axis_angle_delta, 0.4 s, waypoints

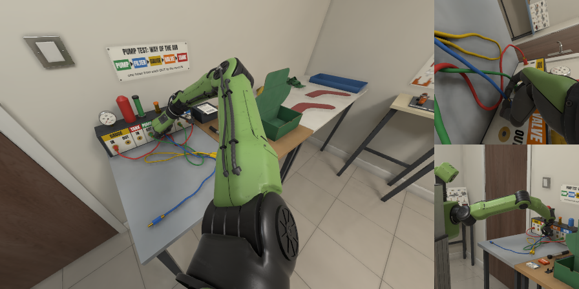R 554 -536 39, 45 -33 -83, 49 87 -8, 0, tips 19 37 106, 22 55 108, 6 44 65, -10 42 57. Base. Head -69 40. Camera 82 -80 469, 28 -71 -64, -93 -36 0

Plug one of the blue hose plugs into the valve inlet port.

position: -1.1 1.0 2.6; rotation: 0.62 -0.27 0.74 8.0; gripper: 1.4; thumb: -0.1 -1.0 0.1; index: -0.5 1.3 0.0; middle: 0.0 -0.1 0.9; ring: 0.0 -0.2 0.9
base: 0.0 0.0 0.0
